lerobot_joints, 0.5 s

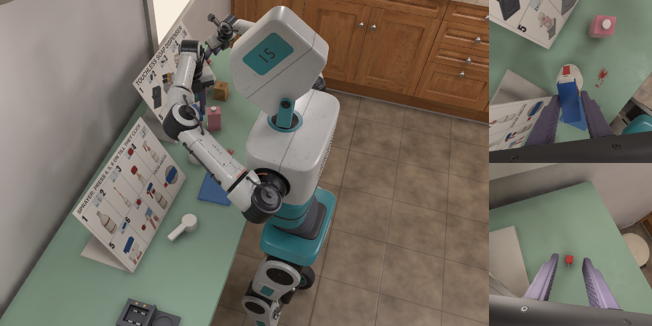R joints 80 63 -91 49 -94 51 15, 602 -653 57, 44 -21 -87, -43 -90 0, 44. L joints 114 -13 -97 61 -63 93 27, 419 -123 240, -3 3 -100, -72 -70 0, 38. Torso joints 402. Base. Camera -166 994 1457, 22 -61 -76, -93 -37 3
{"right_j1.pos": 79.8, "right_j2.pos": 62.7, "right_j3.pos": -91.2, "right_j4.pos": 49.0, "right_j5.pos": -94.0, "right_j6.pos": 50.6, "right_j7.pos": 14.8, "right_grip.pos": 34, "left_j1.pos": 113.7, "left_j2.pos": -13.4, "left_j3.pos": -96.6, "left_j4.pos": 60.7, "left_j5.pos": -62.6, "left_j6.pos": 93.4, "left_j7.pos": 27.0, "left_grip.pos": 29, "t1.pos": 402.1, "forward.pos": 0.0, "left.pos": 0.0, "turn_left.pos": 0.0}

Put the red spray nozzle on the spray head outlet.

{"right_j1.pos": 75.3, "right_j2.pos": 53.2, "right_j3.pos": -90.1, "right_j4.pos": 33.4, "right_j5.pos": -91.4, "right_j6.pos": 47.3, "right_j7.pos": 13.1, "right_grip.pos": 3, "left_j1.pos": 114.2, "left_j2.pos": -13.6, "left_j3.pos": -96.3, "left_j4.pos": 60.1, "left_j5.pos": -62.3, "left_j6.pos": 94.1, "left_j7.pos": 26.9, "left_grip.pos": 40, "t1.pos": 402.2, "forward.pos": 0.0, "left.pos": 0.0, "turn_left.pos": 0.0}
